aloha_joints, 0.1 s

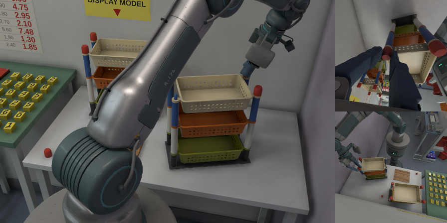R joints 17 43 72 20 74 -119, 663 -108 294, -2 34 -94, -100 -8 -1, 23. Torso joints 253. Base. Camera -328 -318 849, 73 35 -59, 45 -89 1
[0.294, 0.750, 1.248, 0.342, 1.284, -2.072, 0.26, 0.253, 0.000, 0.000, 0.000]

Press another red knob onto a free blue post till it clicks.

[0.292, 0.755, 1.251, 0.341, 1.279, -2.072, 0.15, 0.253, 0.000, 0.000, 0.000]
